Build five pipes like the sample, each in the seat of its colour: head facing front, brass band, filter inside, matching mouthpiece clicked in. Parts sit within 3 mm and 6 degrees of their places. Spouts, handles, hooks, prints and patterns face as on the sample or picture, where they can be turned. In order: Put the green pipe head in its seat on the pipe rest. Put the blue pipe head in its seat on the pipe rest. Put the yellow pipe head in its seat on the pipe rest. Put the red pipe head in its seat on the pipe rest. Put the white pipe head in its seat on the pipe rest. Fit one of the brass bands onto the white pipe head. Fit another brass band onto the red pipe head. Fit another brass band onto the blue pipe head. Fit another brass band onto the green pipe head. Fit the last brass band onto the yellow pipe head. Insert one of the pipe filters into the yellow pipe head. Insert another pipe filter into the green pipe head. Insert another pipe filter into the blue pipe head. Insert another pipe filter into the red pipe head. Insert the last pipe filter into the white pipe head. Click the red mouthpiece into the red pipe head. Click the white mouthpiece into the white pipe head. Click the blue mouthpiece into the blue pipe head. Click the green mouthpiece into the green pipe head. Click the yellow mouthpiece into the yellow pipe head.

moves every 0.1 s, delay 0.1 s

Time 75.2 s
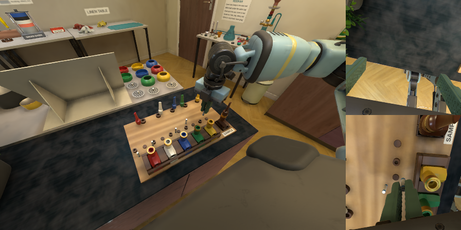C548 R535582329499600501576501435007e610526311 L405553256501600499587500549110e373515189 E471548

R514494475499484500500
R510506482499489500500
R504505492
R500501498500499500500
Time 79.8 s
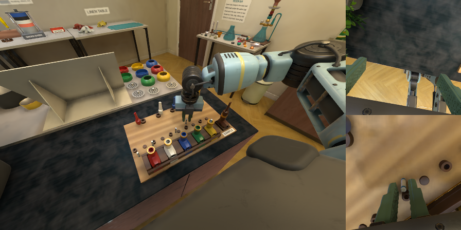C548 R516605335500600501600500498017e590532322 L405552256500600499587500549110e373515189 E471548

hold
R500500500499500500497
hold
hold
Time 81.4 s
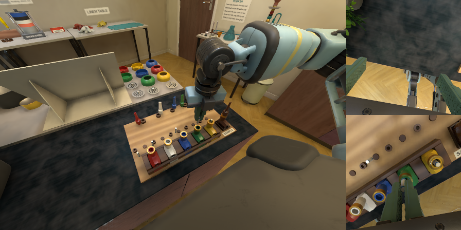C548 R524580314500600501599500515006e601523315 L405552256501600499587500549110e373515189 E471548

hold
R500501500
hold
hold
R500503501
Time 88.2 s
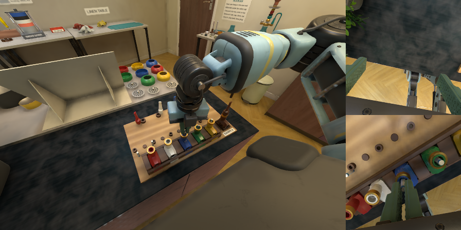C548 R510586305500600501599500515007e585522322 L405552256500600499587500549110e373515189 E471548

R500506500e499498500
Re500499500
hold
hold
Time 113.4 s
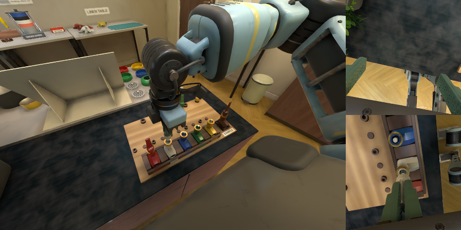C548 R496575298499600500549500413006e569508320 L405552256500600499587500549110e373515189 E471548

R500500500501501499500
R500503501501502499500
R500507501501503498500
R500509501
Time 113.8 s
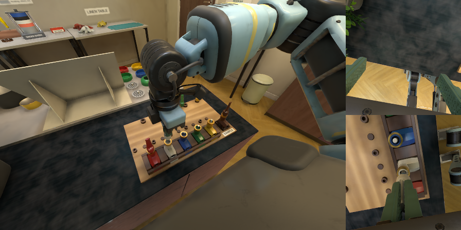C548 R496577298501600501546500411006e567509321 L405552256500600499587500549110e373515189 E471548

R500509500501501499500
R500511500
R500514500
R500515500
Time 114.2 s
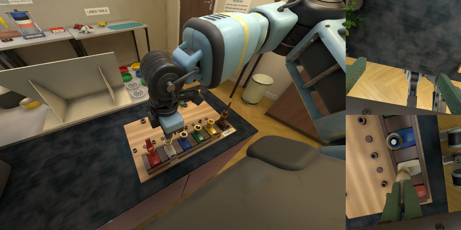C548 R496582298502600502545501411006e566511322 L405552256500600499587500549110e373515189 E471548

R500515499
R500513500
R501517500
hold
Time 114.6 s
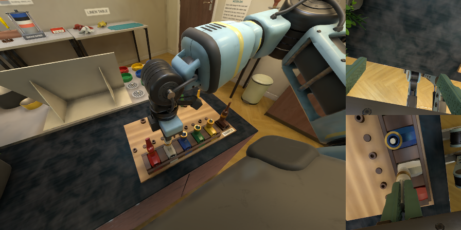C548 R495584298502600503545502411006e565512323 L405552256500600499587500549110e373515190 E471548

R501517501499500500500
hold
hold
R501509500e499500500
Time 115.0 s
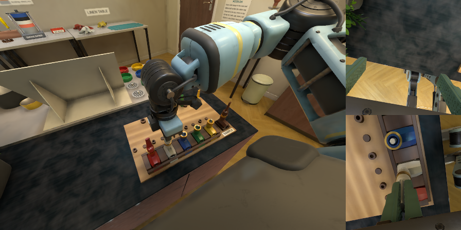C548 R495584298502600502545501411006e565512323 L405552256500600499587500549110e373515190 E471548

R501502500
R501501500
hold
hold
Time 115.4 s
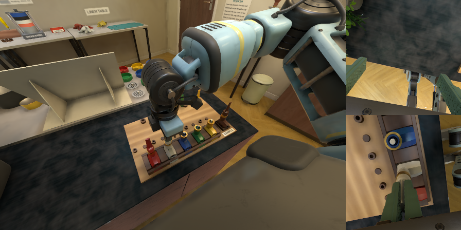C548 R496584298502600502545501411006e566512322 L405553256500600499587500549110e373515189 E471548

R501501500500500500511
hold
hold
hold
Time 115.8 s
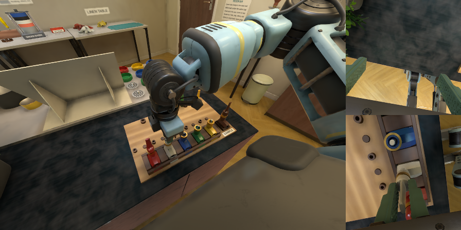C548 R496584298502600502545501411017e566512322 L405553256500600499587500549110e373515189 E471548

R499493500
R499480500
R500467501
R500458502
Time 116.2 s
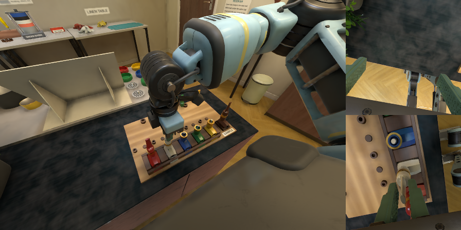C548 R496576298502600502545501411017e567508321 L405553256500600499587500549110e373515189 E471548

R501463513e509497498
R503477529500498500500
R505494541500497500500
R505507545500497500500
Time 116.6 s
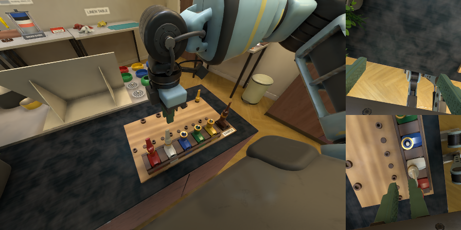C548 R497565309501600502548501412017e572509320 L405552256500600499587500549110e373515189 E471548

R504515545500497500500
R504519544500497500500
R505521543500497500500
R505522543500497500500e503512503
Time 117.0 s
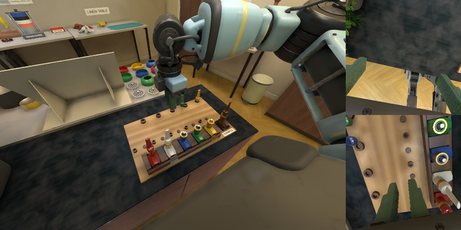C548 R499573328501600501552500414017e575517323 L405552256500600499587500549110e373515189 E471548

R505522543500497500500
R504522542501497500500
R504522542501497500500
R504521542500497501500
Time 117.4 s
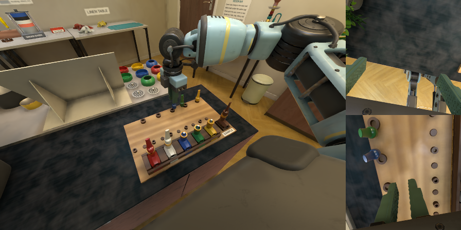C548 R500582347501600501556500417017e574523324 L405553256500600499587500549110e373515189 E471548

R504518538500498501500
R504512532500498500500
R502506521
R501502508501499500500
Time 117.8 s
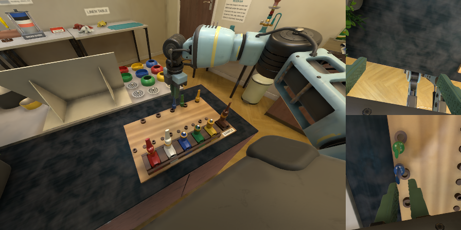C548 R502588361500600500558500419017e570527325 L405553256500600499587500549110e373515189 E471548

R500500501
hold
hold
R499504500
R499509501
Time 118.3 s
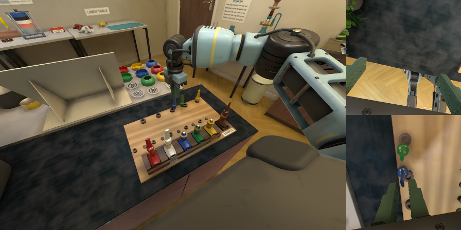C548 R502588361500600501558501419017e570527325 L405553256500600499587500549110e373515189 E471548

R499516500
R499521500
R500523500e498507501
R500521500
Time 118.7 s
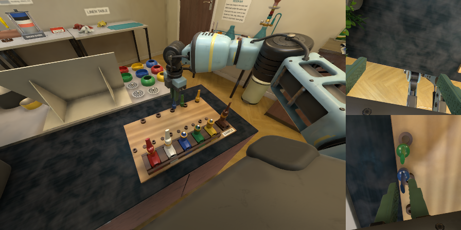C548 R502595361500600501558500419017e569531326 L405553256500600499587500549110e373515189 E471548

R500517500
R500512500
R500506500
hold
